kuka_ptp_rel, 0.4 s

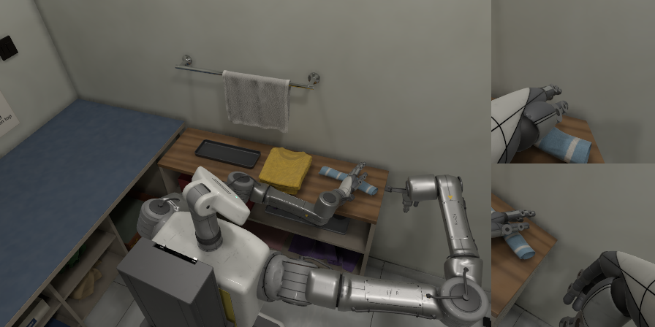R joints 33 88 -19 100 -99 67 -160, 585 -449 110, 0 0 -100, 100 2 0, 17, tips 16 34 134, 25 67 136, 7 67 135, -11 67 132. L joints 70 1 -84 70 -12 -61 154, 699 -305 19, 47 -72 -52, -88 -36 -30, 39, tips 31 -105 101, 29 -155 105, 4 -166 110, -23 -153 109. Torso joints 495. Base. Camera -397 -423 1161, 62 39 -68, 46 -89 -9

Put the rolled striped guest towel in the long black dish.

R: PTP_REL {A1 0.00, A2 0.03, A3 0.02, A4 -0.03, A5 0.06, A6 0.00, A7 -0.04}
R: GRIP(16.8)
L: PTP_REL {A1 3.89, A2 4.27, A3 1.25, A4 9.92, A5 12.02, A6 -6.76, A7 -11.74}
L: GRIP(39.1)
L: SET_ring({ring_x 4.1, ring_y -3.4, ring_z -3.4})
